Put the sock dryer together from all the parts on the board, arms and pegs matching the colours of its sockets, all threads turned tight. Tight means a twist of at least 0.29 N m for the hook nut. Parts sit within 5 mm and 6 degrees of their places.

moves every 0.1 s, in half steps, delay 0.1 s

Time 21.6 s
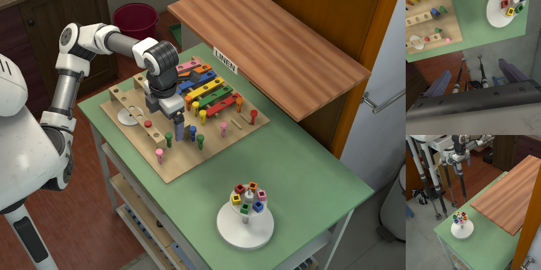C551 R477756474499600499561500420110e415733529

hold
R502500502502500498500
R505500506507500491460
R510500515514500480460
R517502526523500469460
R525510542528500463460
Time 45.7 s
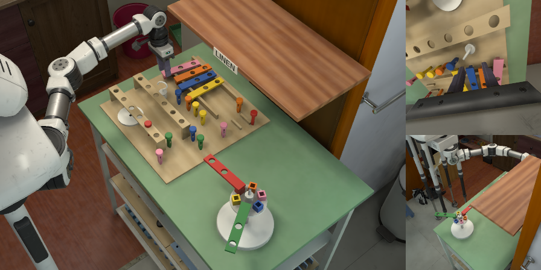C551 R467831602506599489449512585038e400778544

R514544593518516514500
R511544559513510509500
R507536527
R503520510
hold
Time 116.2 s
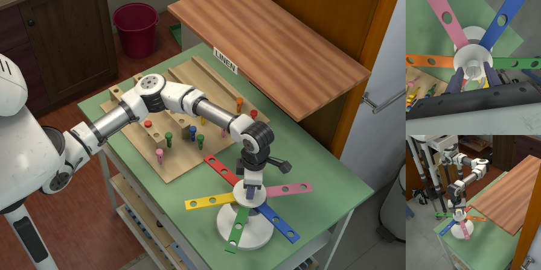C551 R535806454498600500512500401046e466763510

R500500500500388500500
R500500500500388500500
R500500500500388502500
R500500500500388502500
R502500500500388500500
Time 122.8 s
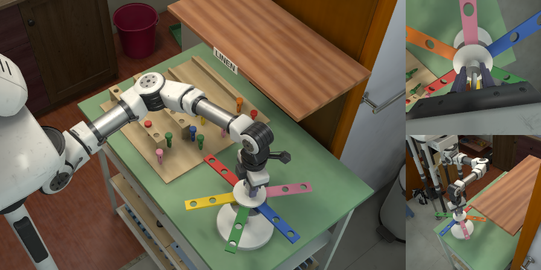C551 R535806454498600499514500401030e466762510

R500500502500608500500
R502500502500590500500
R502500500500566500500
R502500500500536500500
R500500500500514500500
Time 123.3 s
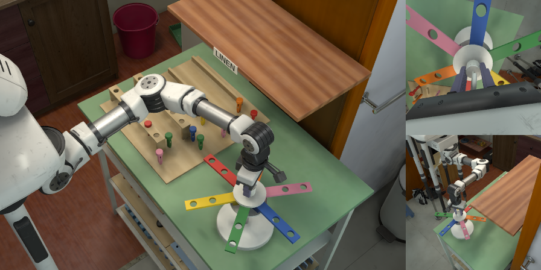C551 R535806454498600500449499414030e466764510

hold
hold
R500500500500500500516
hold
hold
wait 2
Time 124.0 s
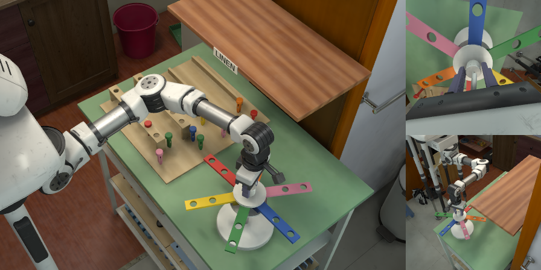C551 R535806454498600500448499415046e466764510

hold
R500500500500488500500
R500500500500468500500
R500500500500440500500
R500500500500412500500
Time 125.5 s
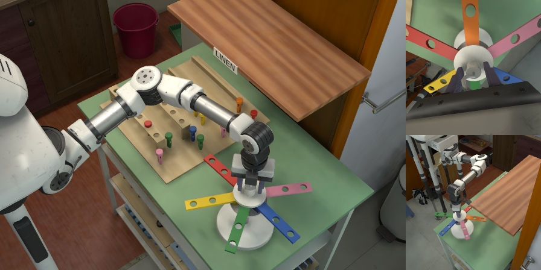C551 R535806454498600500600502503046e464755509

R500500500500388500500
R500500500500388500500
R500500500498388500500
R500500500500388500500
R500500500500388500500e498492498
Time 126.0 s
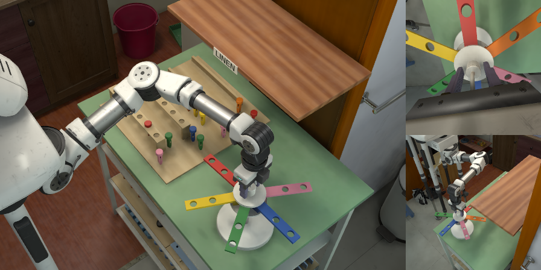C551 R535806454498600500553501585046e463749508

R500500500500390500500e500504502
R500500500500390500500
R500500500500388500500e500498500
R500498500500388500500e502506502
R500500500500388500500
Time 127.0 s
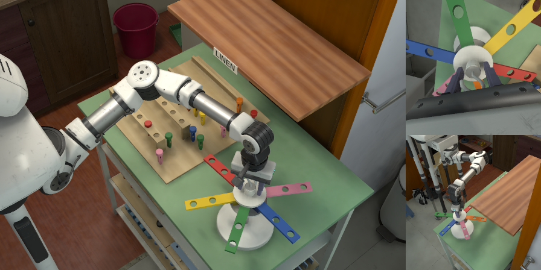C551 R535806454499600500401499516046e462749508

R498500500500388502500
R500502500500400500500
R500498500500422500500
R500500500500450500494
R500500500500476500500
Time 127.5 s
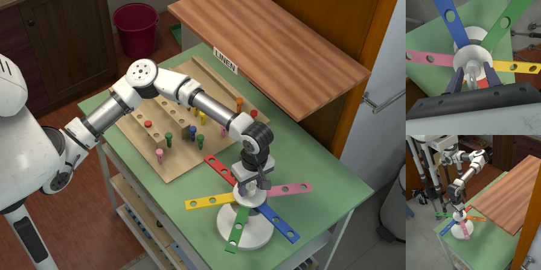C551 R535806454498600500417498444046e462747507

hold
R500500500500500500494
R500500500500500500494
R500500500500500500494
R500500500500500500494
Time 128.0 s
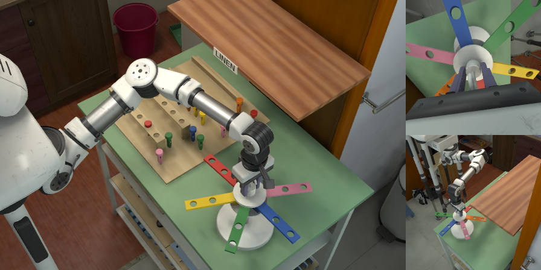C551 R535806454498600500419499441031e462747507

R500500500500500500494
hold
R500500500500500500494
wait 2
R500500500500522500500
R500500500500548500500
R500500500500578500500
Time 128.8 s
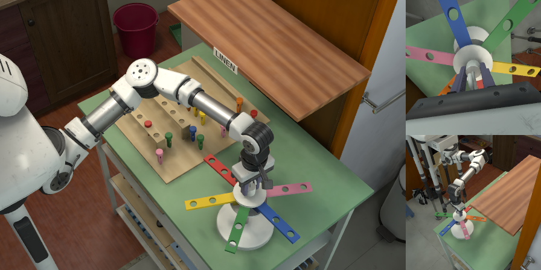C551 R535806454498600500411498454031e462748508

R500500500500598500500e509528507
R500500500500610500500
R500500500500612500500
R500500500500612500500
R500500500500612500500
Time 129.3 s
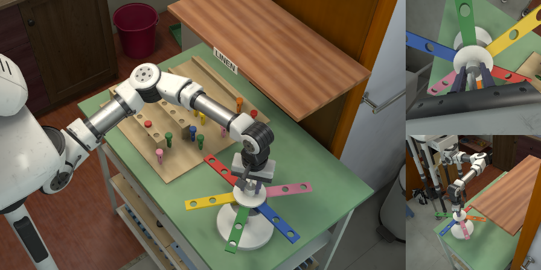C551 R535806454498600500410499543031e464754509

R500500500500612500500
R500500500500612500500
R500500500500612500500
R500500500500612500500
R500500500500612500500
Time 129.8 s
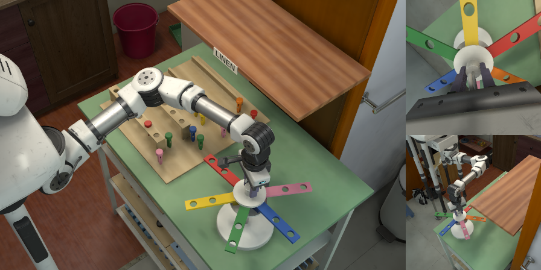C551 R535806454498600500485500599031e465758510

R500500500500612500500
R500500500500612500500
R500500500500612498500
R500500500500612498500
R500500500500612500500
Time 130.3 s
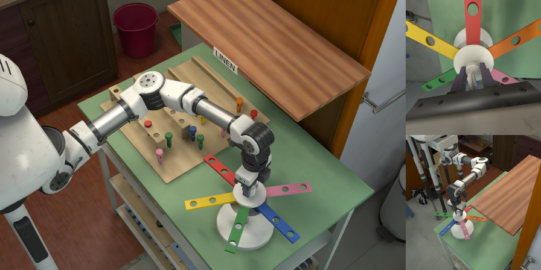C551 R535806454498600500574501567031e466762510

R500500500500612500500
R500500500500612500500e496498502
R500500502500612500500
R500500502498612500500
R500500502500612500500
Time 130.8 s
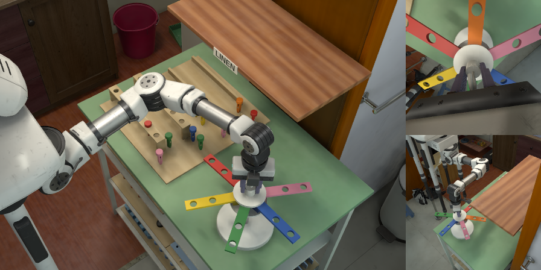C551 R535806454498600500597502475031e466763510

R500500500500612500500
R500500500498612500500e498502502
R500500502500612500500e492482503
R500500502500612500500
R500500502500612500500
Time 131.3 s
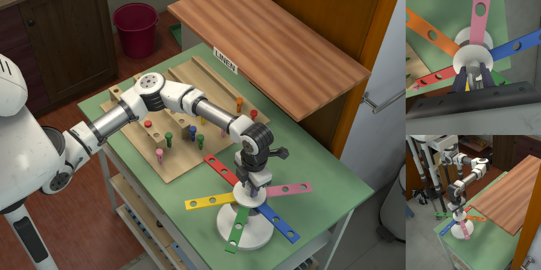C551 R535806454498600500533500406031e466762510

R500500500500612500500
R502500500500610500500
R502500500500592500500
R500500500500566500500
R500500500500536500500
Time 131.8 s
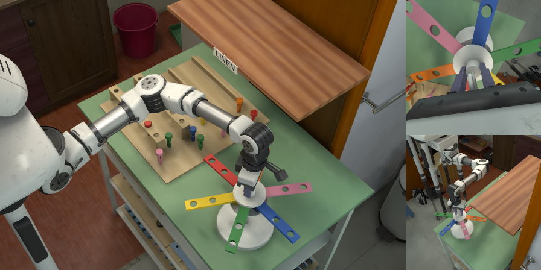C551 R535806454498600500453499412031e466765510

hold
hold
hold
R500500500500500500516
hold
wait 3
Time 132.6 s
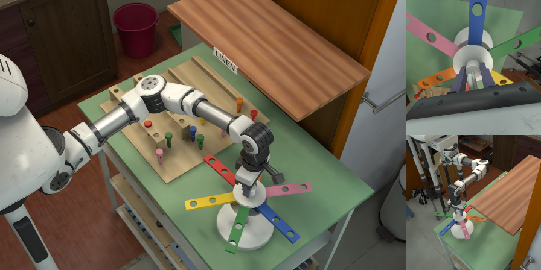C551 R535806454498600500447499415042e466765510

hold
R500500500500488500500
R500500500500468500500
R500500500500438500500
R500498500500410500500
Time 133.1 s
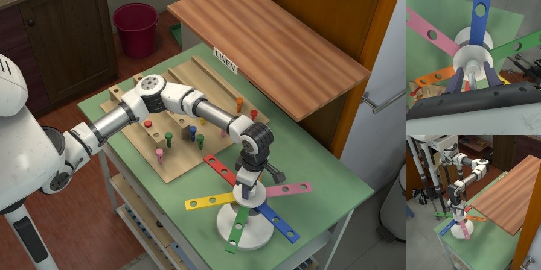C551 R535806454498600500460499408047e466764510

R500498500500394500500
R500500500500388500500
R500500500498386500500
R500500500498386500500
R500500502500386502500
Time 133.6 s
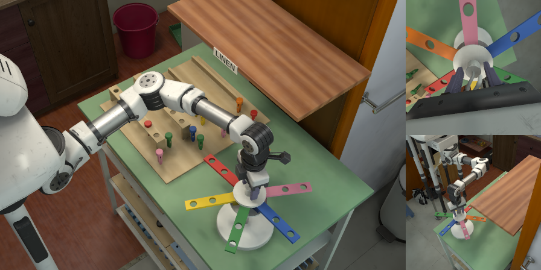C551 R535806454499600499551500414047e465761510

R500500500500388502500
R502500500500388500500
R500500500500386500500
R500500500500386500500
R500500500500386500500
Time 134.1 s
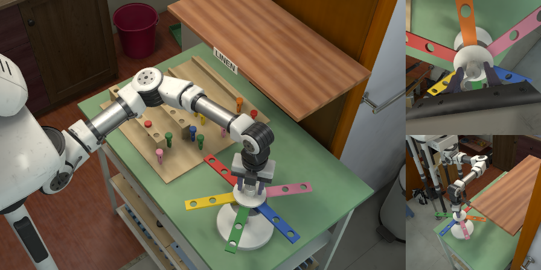C551 R535806454498600500600502496047e464756509

R500500500500386500500
R500500500500386500500
R500500500500386500500
R500500500500388500500
R500500500500388500500
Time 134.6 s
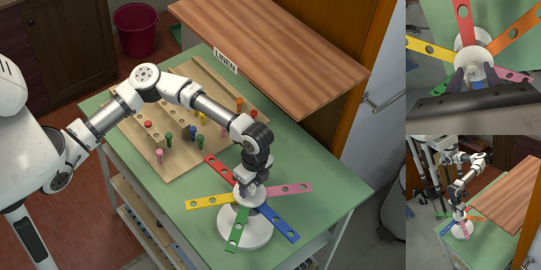C551 R535806454498600500558501582047e463751508

R500500500500386500500e500498500
R500500500500386500500e502506502
R500500500500386500500
R500500500500386500500e500502500
R500500500500386500500e500506502
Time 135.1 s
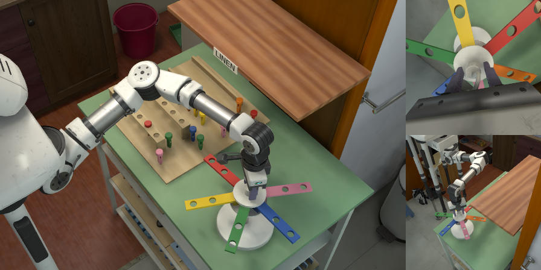C551 R535806454498600500463500593047e463750508

R500502500500388500500
R500500502500388500500e498492498
R498498500500386502500e502504500
R500500500500386502500
R502500500500398500500
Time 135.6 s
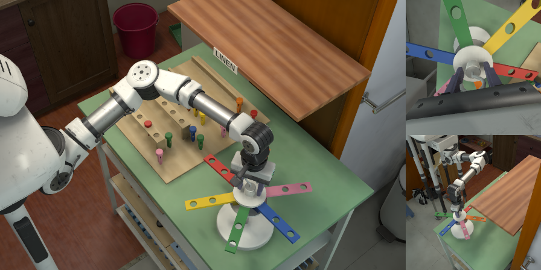C551 R534806454498600500402498519047e463750508

R500500500500420500500
R498498500500448500494
R500500500500476500500
hold
hold
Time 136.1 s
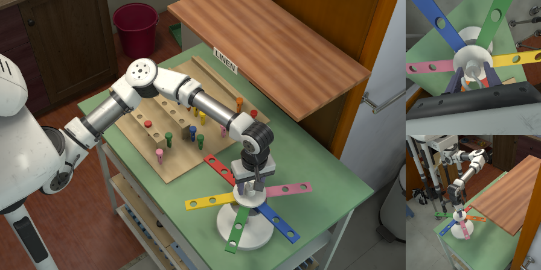C551 R535806454498600500405498469047e462747507

R500500500500500500494
hold
R500500500500500500494
hold
R500500500500500500494
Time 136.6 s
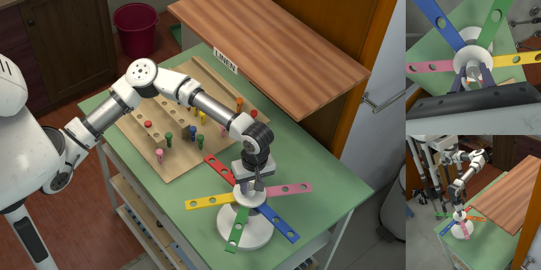C551 R535806454498600500405498469031e462747507

hold
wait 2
R500500500500520500500
R500500500500542500500
R500500500500570500500
R500502500500588500500
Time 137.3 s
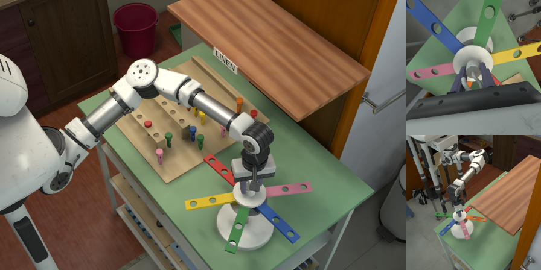C551 R535806454498600500400498495031e462748508

R500502500500598500500
R500502500500600500500
R500502500500602500500e507530507
R500502500500602500500
R500502500500600498500
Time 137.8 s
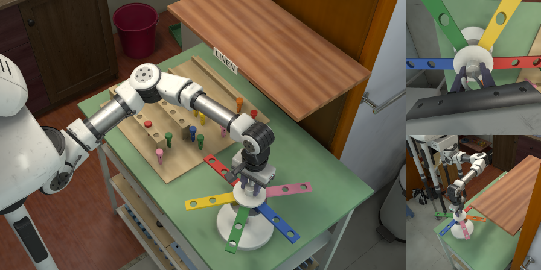C551 R535806454498600500432499574031e464754509

R500502500500600498500
R500504500500600500500
R500504500500602498500
R500504500500602498500
R500504500500600500500
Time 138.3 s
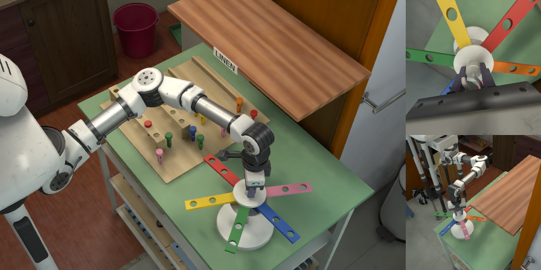C551 R535806454498600500514500599031e465758509

R500504500498600500500
R500504500498600500500
R500506500498602500500
R500506500498602500500
R500506500498600500500
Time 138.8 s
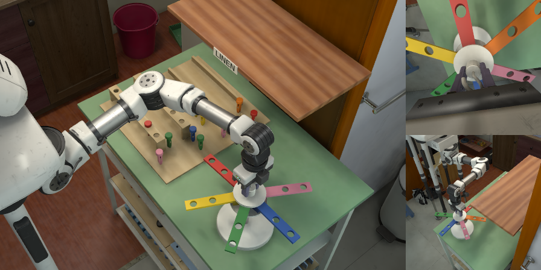C551 R535807454498600500586501552031e466762510

R500506500498598500500
R500506500498588500500
R500506502498576500500
R500506502498562500500
R500506502498552500500
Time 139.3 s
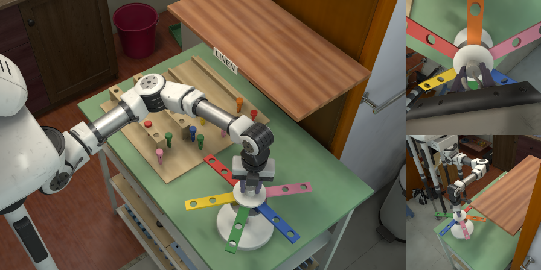C551 R535807454498600500598502482031e466764510

R500506500498540500500
R500506500498532500500
R500506500498518500500
hold
hold
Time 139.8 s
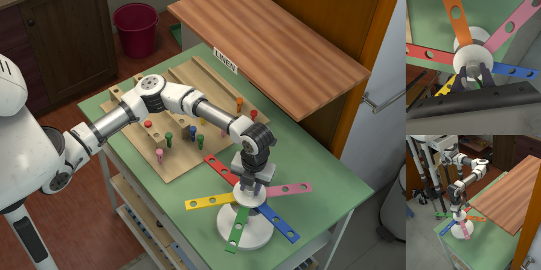C551 R535807454498600500591501460031e466765510

R500506502498520500500e492488505
R500506502498542500500
R500506502498568500500
R500504500498588500500
R500504500500598500500
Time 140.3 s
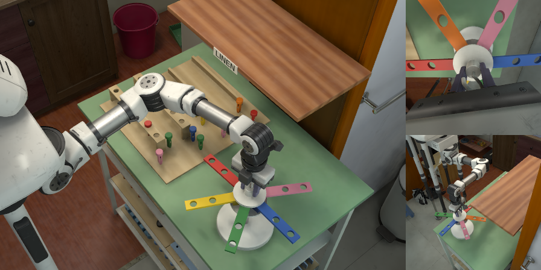C551 R535807454498600500566501425031e466764510

R500502500500600500500
R500502500500600500500
R500502502500602500500
R500500502500602500500
R500500500500598500500
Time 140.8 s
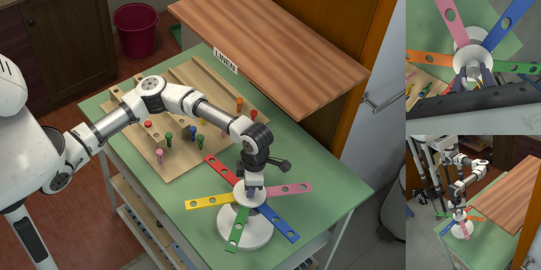C551 R535807454498600500483499401031e467766510

R500500500500580500500
R500498500500560500500
R500498500500534500500
hold
hold
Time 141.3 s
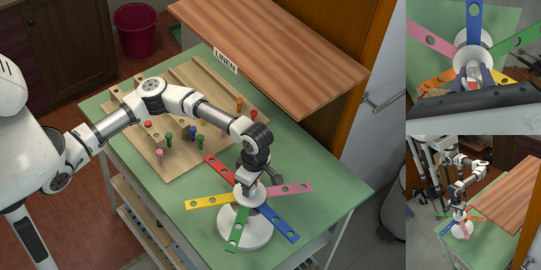C551 R535807454498600500442499419031e467767510

hold
hold
hold
hold
R500496500
hold
hold
R500496500500500500515
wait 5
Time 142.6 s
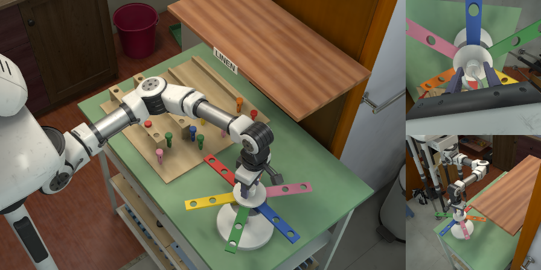C551 R535806454498600500442499419046e467767510

R500502500500488500500
R500500500500468500500
R500500500500440500500
R500500500500414500500e490464501
R498500500500396502500
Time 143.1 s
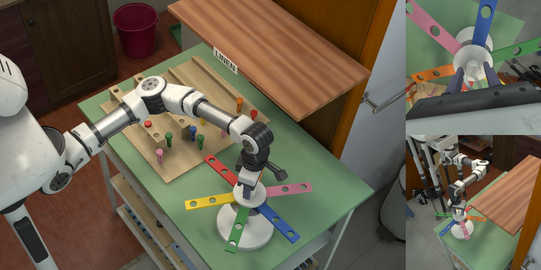C551 R535806454498600500476499403046e466764510

R498498500500390500500
R500500500500390500500
R500500500500390500500
R500500500500388500500
R500500500500388500500
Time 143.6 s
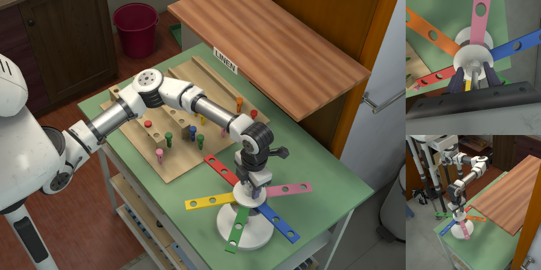C551 R534806454498600500567501426046e465758510

R500500500500390500500
R500500500500390500500
R500498500500390500500e496490500
R500498500500390500500
R502500500500390500500
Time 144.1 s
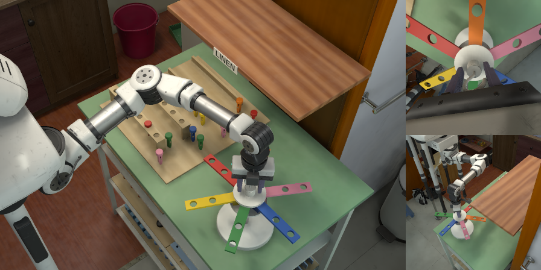C551 R534806454498600500599502513046e464754509

R500500500500388500500
R500500500500388500500
R500500500500390500500
R500500500500390500500
R500498500500390500500e496488498
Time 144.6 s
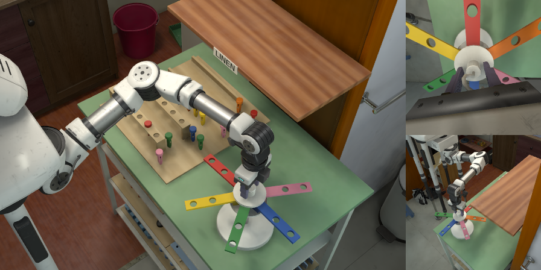C551 R535806454498600500545501589046e463749508

R500498500500390500500e500510504
R500500500500390500500e502512504
R500502500500388500500
R500498500500388500500e500502502
R500498500500400500500e504510502
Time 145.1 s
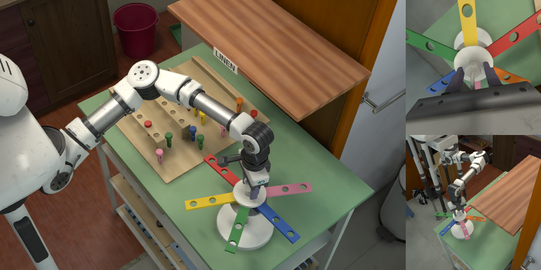C551 R534806454498600499451500587046e463749508

R500500502500422500500
R500500502500450500494
hold
R500500498500494500500
hold
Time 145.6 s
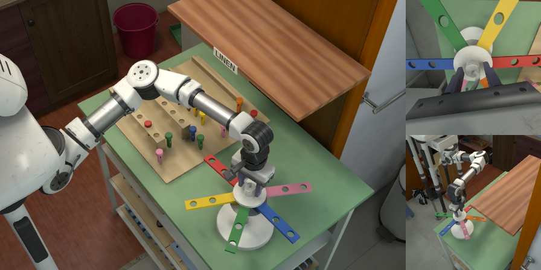C551 R534806454498600499421499562040e462749508

R500500500500500500494
hold
R500500500500500500494
hold
R498500502500500500494
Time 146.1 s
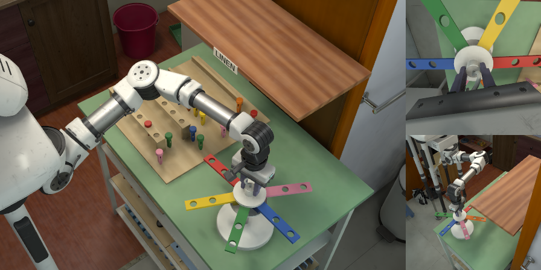C551 R535806454499600499421499562031e463749508

hold
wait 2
R498500500502522500500
R498500500502546500500
R498500502500576500500
R498500502502596500500
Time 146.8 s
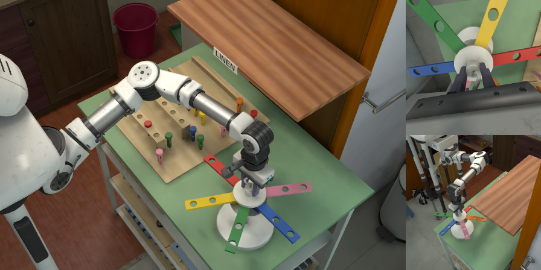C551 R535806454498600499442500581031e463751509

R498500502502608500500
R498500502502612500500
R498500502502612500500
R498500502500612500500
R498500502500612500500
